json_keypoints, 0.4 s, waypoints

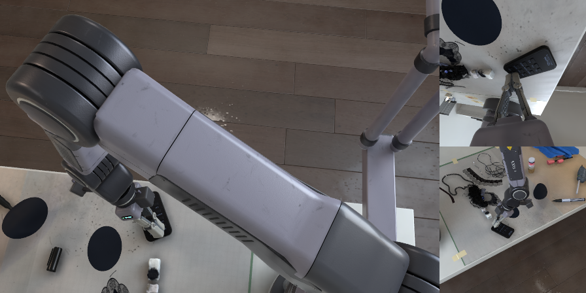R 294 -111 27, -38 23 -90, 5 -96 -27, 0. Camera 172 46 813, 4 -37 -93, -99 -11 0
{"arm": {"points": [338.9, -139.0, 135.1, 293.3, -101.8, 30.1, 294.3, -121.1, 24.7]}}

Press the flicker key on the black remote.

{"arm": {"points": [339.0, -139.0, 137.8, 293.3, -101.8, 32.8, 294.4, -121.2, 27.4]}}
